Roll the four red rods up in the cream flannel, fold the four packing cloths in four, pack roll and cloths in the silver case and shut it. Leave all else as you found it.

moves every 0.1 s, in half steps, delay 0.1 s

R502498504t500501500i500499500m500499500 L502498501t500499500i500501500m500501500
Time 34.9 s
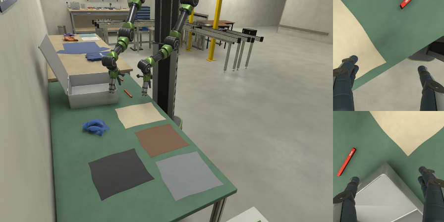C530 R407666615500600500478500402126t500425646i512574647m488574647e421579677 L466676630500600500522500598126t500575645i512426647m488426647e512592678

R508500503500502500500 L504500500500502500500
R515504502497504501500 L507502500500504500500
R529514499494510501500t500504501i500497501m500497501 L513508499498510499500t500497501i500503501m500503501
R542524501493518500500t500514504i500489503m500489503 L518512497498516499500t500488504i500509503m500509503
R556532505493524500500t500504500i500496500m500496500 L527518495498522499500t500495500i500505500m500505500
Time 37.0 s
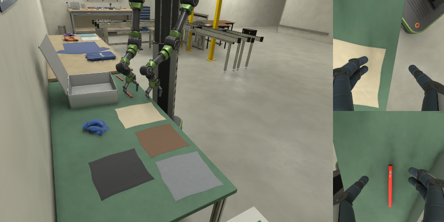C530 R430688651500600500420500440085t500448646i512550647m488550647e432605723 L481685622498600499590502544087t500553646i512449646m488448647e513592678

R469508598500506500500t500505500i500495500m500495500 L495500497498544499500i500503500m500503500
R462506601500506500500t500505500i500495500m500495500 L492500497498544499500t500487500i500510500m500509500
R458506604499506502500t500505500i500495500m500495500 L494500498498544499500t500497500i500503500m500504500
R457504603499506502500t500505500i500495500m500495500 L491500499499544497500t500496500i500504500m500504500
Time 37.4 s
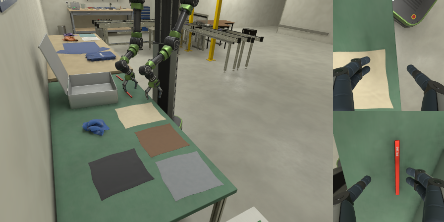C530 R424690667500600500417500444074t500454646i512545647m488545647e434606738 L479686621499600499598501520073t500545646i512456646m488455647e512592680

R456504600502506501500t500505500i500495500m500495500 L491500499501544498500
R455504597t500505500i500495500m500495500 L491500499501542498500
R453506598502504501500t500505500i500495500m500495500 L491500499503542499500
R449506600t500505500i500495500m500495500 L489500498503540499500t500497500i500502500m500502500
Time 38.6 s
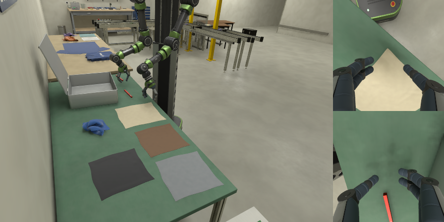C530 R399692718500600499416500446040t500471646i512528647m488528647e452605752 L472686619499600503584503446065t500541645i512460646m488460647e511594684

R446496594501494503500t500505499i500497499m500497499 L479496489497546501500i500501500
R449496596502492501500t500511497i500491498m500491498 L480496490497544501500
R454496596503492499500t500497501i500500501m500500501 L483496489497540501500
R461496589503492499500t500502500i500498500m500498500 L485494490496536500500
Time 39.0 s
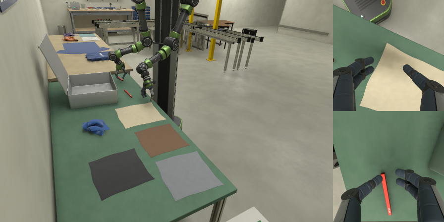C530 R390692733500600499417499444023t500481643i512521645m488521645e453605747 L468686616499600502567502426063t500541645i512460646m488460647e512595685

R468496577t500495503i500502502m500502502 L486494491496530500500
R476500561t500497501 L490496494496524500500
R479506544t500497501 L492496495497516501500
R487508528 L497498498500510500500
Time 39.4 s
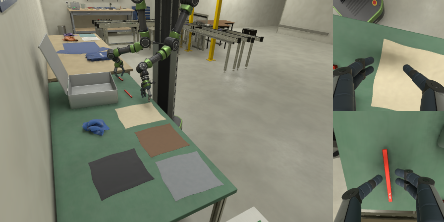C530 R385691745501600499419500441028t500477645i512523647m488523647e451605743 L465685615500600501553500415063t500541645i512461646m488460647e512595686

R493506515 L498498499
L500498500500502500500
L502498501
hold
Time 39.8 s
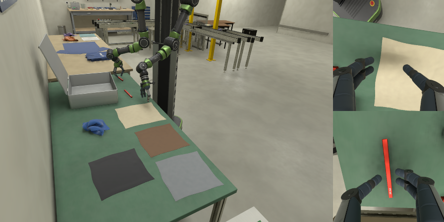C530 R384693748500600500419500441029t500476645i512523647m488523647e449606743 L465685614500600501551500414063t500541645i512461646m488460647e512595686

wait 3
L503498502
hold
R503498502
L503498502
hold
hold
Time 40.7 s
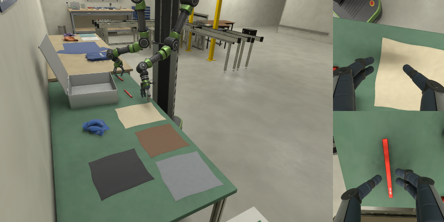C530 R384692748500600500419500441029t500476645i512523647m488523647e450606743 L465685614500600500551500414063t500541645i512461646m488460647e512595686

hold
R502504501
R502510501499498502500
R501518498
R501524498
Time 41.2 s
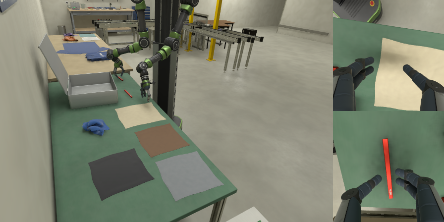C530 R384694748500600500419500441029t500476645i512523647m488523647e449606743 L465685615500600500551500414063t500541645i512461646m488460647e512595686

R500524500
R500520500502500501500
hold
hold
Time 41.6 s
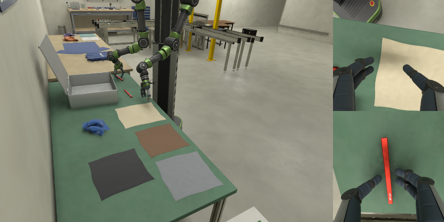C530 R384698747500600500420500440029t500476645i512523647m488523647e448606743 L465685615500600500551500414063t500541645i512461646m488460647e512595686

R502500501
Rt500504500i500495500m500495500
Rt500505500
Ri500495500m500494500
Rt500505500i500495500m500494500
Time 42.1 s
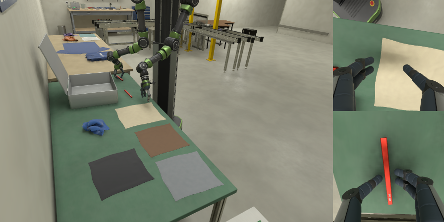C530 R383698747499600500420500440022t500480645i512519647m488519647e448606743 L465685615500600500551500414063t500541645i512461646m488460647e512595686

Rt500505500i500495500m500494500
Ri500495500m500494500
Rt500505500i500495500m500494500
Rt500505500i500495500m500494500
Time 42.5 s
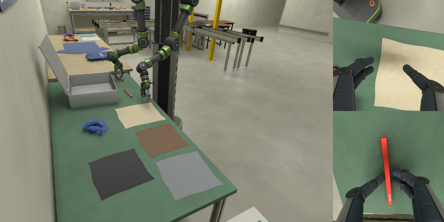C530 R384698747499600500420500441011t500485645i512514647m488513647e448606743 L465685614500600500551500414063t500541645i512461646m488460647e512595686

Rt500499500i500495500m500499500
Rt500504499i500497499m500496499
Rt500512495i500491496m500490496
Rt500520490i500487493m500485493
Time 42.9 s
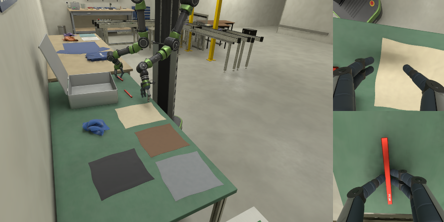C530 R384698747499600500420500441009t500485646i512511647m488511647e448606743 L465685614500600500551500414063t500541645i512461646m488460647e512595686

Rt500522489i500485493m500483492
Ri500484493m500483492
Rt500519491
hold
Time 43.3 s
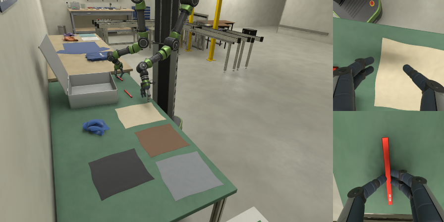C530 R383698747499600500420500440006t500488645i512511646m488511647e448606743 L465685614500600500551500414063t500541645i512461646m488460647e512595686

hold
R502494501
R504486500
R506480499
R508476495500502500500
R511480486
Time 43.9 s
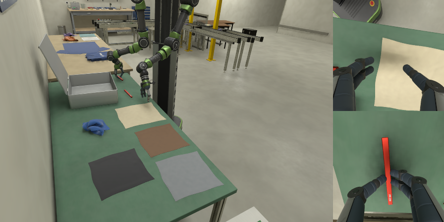C530 R384696747500600500420500441006t500488645i512511646m488511647e449606743 L465685615500600500551500414063t500541645i512461646m488460647e512595686

R520484472
R533490452500502500500 L502498501
R543492432498504499500
R554494414498506499500
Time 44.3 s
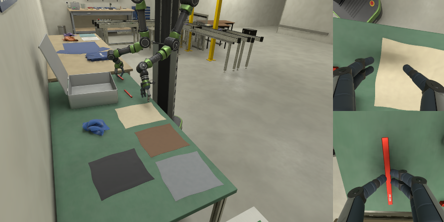C530 R387693742500600501419500442006t500488645i512511646m488511647e453605745 L465685615500600500551500414063t500541645i512461646m488460647e512595686

R561494399
R568494389497504501500
R571494384497504501500
R570496386498504499500
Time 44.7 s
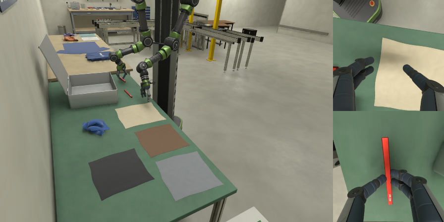C530 R397693725499600501417500444006t500488645i512511646m488511647e454604752 L465685614500600500551500414063t500541645i512461646m488460647e512595686

R568498389498504499500
R565498390
R565498390
R564500384
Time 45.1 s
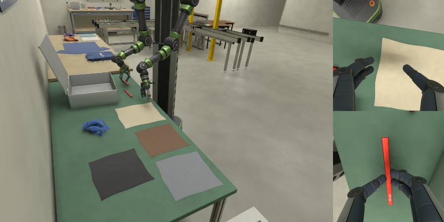C530 R408692706499600501416500445006t500488645i512511646m488511647e447605755 L465685614500600500551500414063t500541645i512461646m488460647e512595686

R565500382
R566500381
R567500382
R562502390
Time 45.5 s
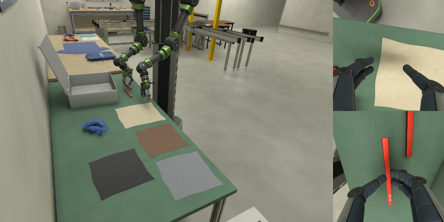C530 R418693687499600501416499445006t500488645i512511646m488511647e438606748 L465685614500600500551500414063t500541645i512461646m488460647e512595686

R556502400
R544502419
R534502439
R522506462
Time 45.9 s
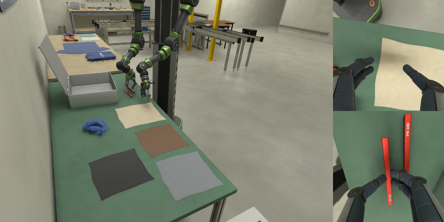C530 R427693671499600501416499445006t500488645i512511646m488511647e435606738 L465685614500600500551500414063t500541645i512461646m488460647e512595686

R514510478
R509514486
R508518491
R506516494
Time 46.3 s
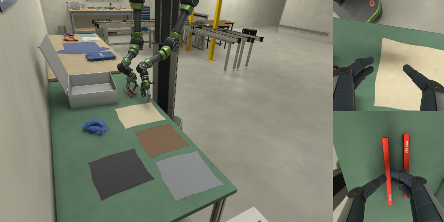C530 R429695667499600500416500445006t500488645i512511646m488511647e434606734 L465685614500600500551500414063t500541645i512461646m488460647e512595686

R505514496
Ri500483492m500482491
hold
hold
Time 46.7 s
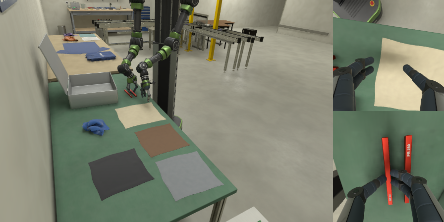C530 R430698666499600500416500445006t500488645i512511646m488510647e434606733 L465685614500600500551500414063t500541645i512461646m488460647e512595686

hold
Rt500510496i500491496m500491496
Rt500501500i500499500m500499500
Rt500498500i500502500m500501500
Rt500498500i500503500m500503500
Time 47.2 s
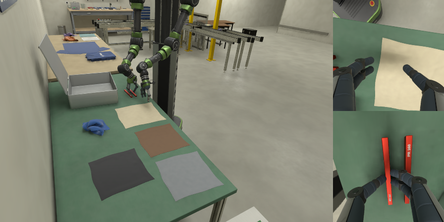C530 R430698666499600500416500445008t500486645i512512647m488511647e434606733 L465685614500600500551500414063t500541645i512461646m488460647e512595686

Rt500497500i500504500m500504500
Rt500495500i500506500m500508500
Rt500494500m500508500
Rt500493500m500507500
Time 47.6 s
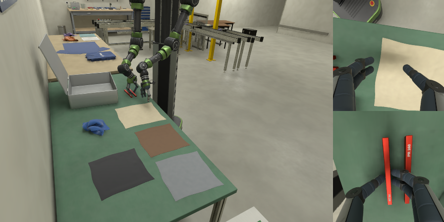C530 R430698666499600500416500445017t500482645i512516647m488516647e434606733 L465685614500600500551500414063t500541645i512461646m488460647e512595686

Rt500496500m500502500
Rt500499500
Rt500502500
Rt500505499i500496499m500496499
Rt500511496i500491497m500491497
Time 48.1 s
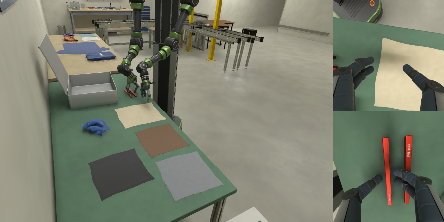C530 R430698666499600500416500445023t500479645i512519647m488520647e434606733 L465685614500600500551500414063t500541645i512461646m488460647e512595686

Rt500515495i500488496m500487496
Rt500498502i500504501m500502501
Rt500493503m500507502
Rt500491503i500508502m500508502
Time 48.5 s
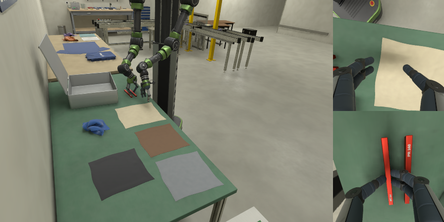C530 R430698666499600500416500445012t500485644i512514645m488514645e434606733 L465685614500600500551500414063t500541645i512461646m488460647e512595686

Rt500496501i500504501m500504501
R501492503i500501500
R500484504
R497476508m500499500
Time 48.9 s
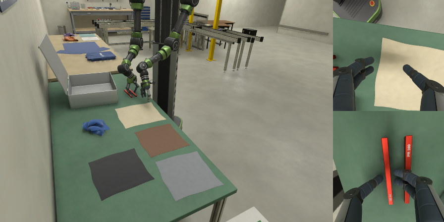C530 R430697666499600500416500445023t500479646i512520647m488520647e434606734 L465685614500600500551500414063t500541645i512461646m488460647e512595686

R494474513
R490478524
R482486540500498500500t500501500
R469494563500496500500
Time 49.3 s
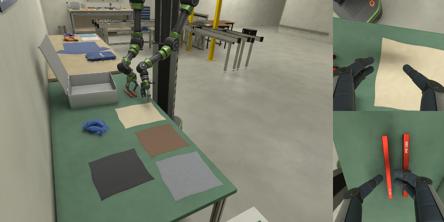C530 R428694668500600500416500445022t500479646i512519646m488519647e435606738 L465685614500600500551500414063t500541645i512461646m488460647e512595686

R459498583500494500500
R448498605500492500500
R443498617502492501500 L501498503
R437498626501490503500 L500498504500502500500
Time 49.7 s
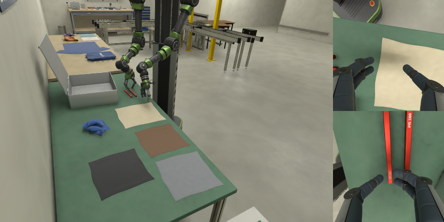C530 R421693682500600500418500442021t500480646i512519646m488519647e438606748 L465685614500600501551500414063t500541645i512461646m488460647e512595686

R435498629501488503500 L496498507500506500500
R437498626502488501500 L489498510500512500500
R441498619502486501500 L484500514500518500500
R442498610502482501500 L477500518499526502500
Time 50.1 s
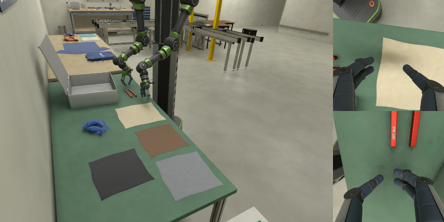C530 R410693703500600499422500438021t500480646i512519646m488519647e447605755 L464685615500600501547500412063t500541645i512461646m488460647e512596687

R442498603501478503500 L472500522499530502500
R438498598501474503500 L466500528499536502500
R434498593501468503500 L462500530500540500500i500499500
R428498587503462502500 L460500534500542500500
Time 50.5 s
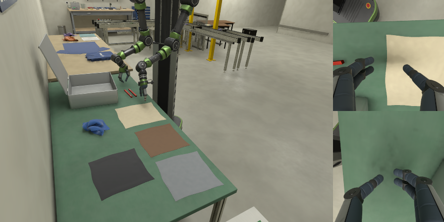C530 R400693720500600499430499428021t500480646i512519646m488519647e453604754 L459685619500600500530500405063t500541645i512461646m488460647e513597690

R424496582503456502500 L459500535500544500500t500501500m500499500
R423496577503454502500 L459500538499546502500
R425496571502452501500 L459500538499546502500i500499500
R428496558502452501500 L460500541499546502500
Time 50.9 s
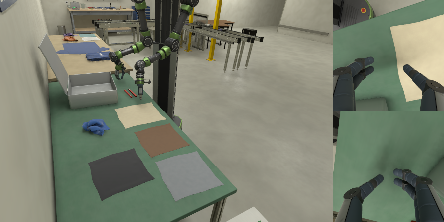C530 R388692733500600499449499414021t500480646i512519646m488519647e453605749 L452685625500600500505500400064t500541645i512460646m488460647e513598694

R428494547502452501500 L463500540500544500500
R429494533503454502500 L466502542500542500500
R425494521502454504500t500499500m500501500 L468500539500538500500t500501500i500499500m500499500
R421492509501454503500 L470500540499536502500
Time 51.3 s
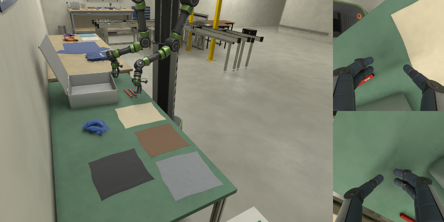C530 R375692740500600499474499403021t500480646i512519646m488519647e448606745 L445686631500600500480500402065t500542645i512460646m488460647e514599697

R412492501501452503500t500498500i500501500 L473500542499536502500
R404490494502452501500t500499500m500501500 L475502548502536501500
R399490488502452501500t500499500m500501500 L474504550502536501500t500501500i500499500m500499500
R399490481500452500500i500501500m500501500 L472504551502536501500
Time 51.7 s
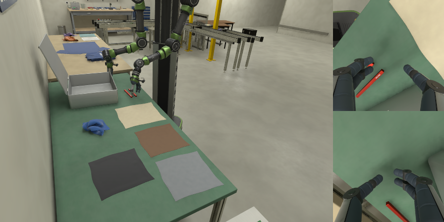C530 R360691740500600500501500400024t500479646i512520647m488520647e438607743 L440686638500600500460500408066t500542645i512459646m488459647e515600699

R400492475499454502500 L471504553500536500500m500499500
R403492470499458502500 L470504555500536500500
R408494466499460502500 L470504555500536500500
R414494460499464502500 L470504555501536503500
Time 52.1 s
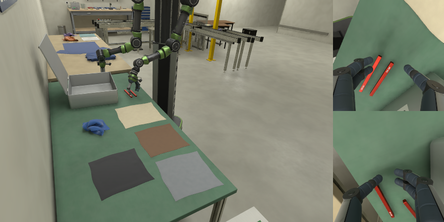C530 R344690735500600499527499404025t500478646i512521647m488520647e426606739 L435687647500600500442500419067t500543645i512458646m488458647e515601702

R417498455499466502500 L471504553501534503500t500501500i500499500m500499500
R418498446501466503500 L474506550501532503500
R417500441501466503500 L476506546500530500500
R418502434500468500500 L479506541500526500500
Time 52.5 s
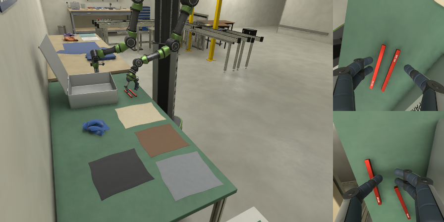C530 R329690727500600500546500411025t500478646i512521647m488521647e414604735 L430688655500600500427500432068t500543645i512458646m488458647e515601704

R421504434500470500500 L483506534500522500500
R429504436499472502500 L489508529500518500500
R438504444499476502500 L491508522500514500500
R452504453499482502500 L495510516
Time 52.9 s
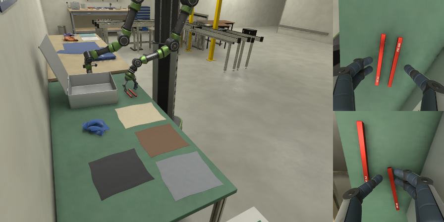C530 R316691716500600500561500420025t500478646i512521647m488521647e400598729 L426689661500600500419500441069t500544645i512458646m488458647e514601705

R464504463500488500500 L497514512502506501500
R477508473 L499518509
R486510482 L500518507500504500500
R493510489 L501516506
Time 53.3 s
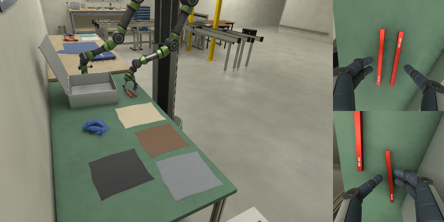C530 R310693710500600500566500425025t500478646i512521647m488521647e391593724 L425692663500600500417500444069t500544645i512458646m488458647e512600704

R495508492 L500512504
hold
R501500498
hold
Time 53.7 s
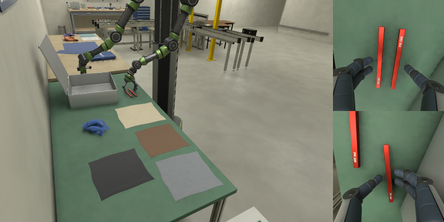C530 R309694709500600500566500425025t500478646i512521647m488521647e388591723 L425694663500600500416500445069t500544645i512458646m488458647e511600704

hold
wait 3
R502496504
hold
hold
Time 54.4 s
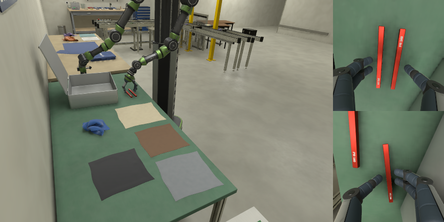C530 R309694709500600500566500425025t500478646i512521647m488521647e388591723 L425694663500600500416500445069t500544645i512458646m488458647e511600704

hold
R504500500 L502502501
R504506500 L503506499
R504510500 L503512499499502502500
R503514499 L503516499
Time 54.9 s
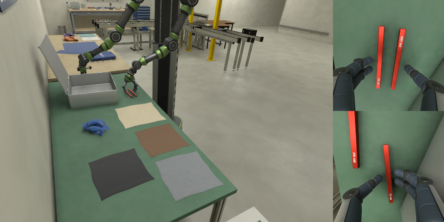C530 R309695709500600500566500425025t500478646i512521647m488521647e387591722 L425695663500600500416500445069t500544645i512458646m488458647e510599703

R503514499 L504516500
R504512500 L502512501
L502506501
hold
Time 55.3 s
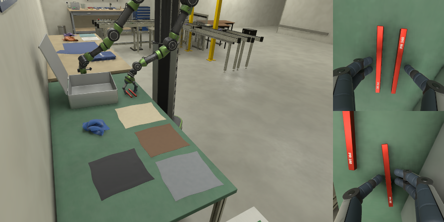C530 R309698708500600500566500425025t500478646i512521647m488521647e384588721 L425698663500600500416500446069t500544645i512458646m488458647e509599703

hold
hold
hold
Rt500505500i500495500m500495500 Lt500495500i500505500m500505500
hold
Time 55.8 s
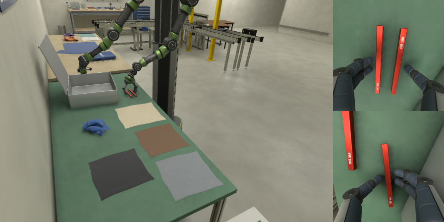C530 R309698708500600500566500425024t500479646i512520647m488520647e383588721 L425698663500600500416500446068t500543645i512458646m488458646e509599703

Rt500505500i500495500m500495500 Lt500495500i500505500
Rt500505500i500495500m500495500 L502500501500500500500t500495500i500505500m500505500
Rt500505500i500495500m500495500 Lt500495500i500505500m500505500
Rt500505500i500495500m500495500 Lt500495500i500505500m500505500
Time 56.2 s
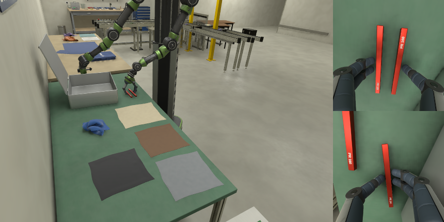C530 R309698709500600500566500425011t500485646i512514647m488514647e383588721 L425698663500600500416500446056t500537645i512464646m488462646e509599703

Rt500505500i500495500m500495500 Lt500495500i500505500m500505500
Rt500501499i500499499m500499499 Lt500495500i500505500m500505500
Rt500509496i500494497m500493497 Lt500495500i500505500m500505500
Rt500516492i500488494m500488494 Lt500495500i500505500m500505500
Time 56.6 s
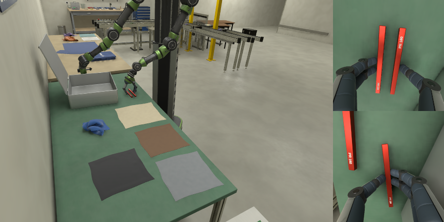C530 R309698708500600500566500425008t500486645i512512647m488512647e383588721 L425698663500600500416500446046t500531645i512468646m488467646e509599703

Rt500521490i500484493m500484493 Lt500495500i500505500m500505500
Lt500495500i500505500m500505500
Lt500495500i500505500m500505500
Rt500518491 Lt500495500i500505500m500505500
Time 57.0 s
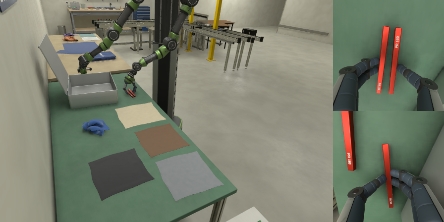C530 R309698708500600500566500425006t500488644i512512646m488511646e383588721 L425698663500600500416500446036t500526645i512473646m488472646e509599703

Lt500495500i500505500m500505500
Lt500495500i500505500m500505500
Lt500495500i500505500m500505500
Lt500495500i500505500m500505500
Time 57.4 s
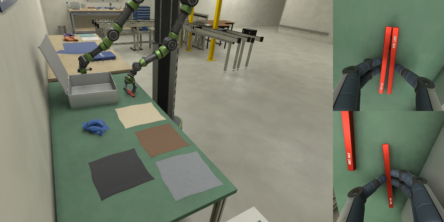C530 R309698708500600500566500425006t500488644i512512646m488511646e383588721 L425698663500600500416500446026t500521645i512478647m488477646e509599703

Lt500495500i500505500m500505500
Lt500495500i500505500m500505500
Lt500497499i500503499m500502499
Lt500489495i500508497m500508497
Lt500481491i500514494m500514494
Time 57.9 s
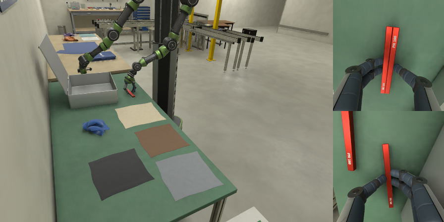C530 R309698708500600500566500425006t500488644i512512646m488511646e383588721 L425698663500600500416500446021t500519646i512481647m488480647e509599703

Lt500479490i500516494m500516494
Li500516494
hold
hold
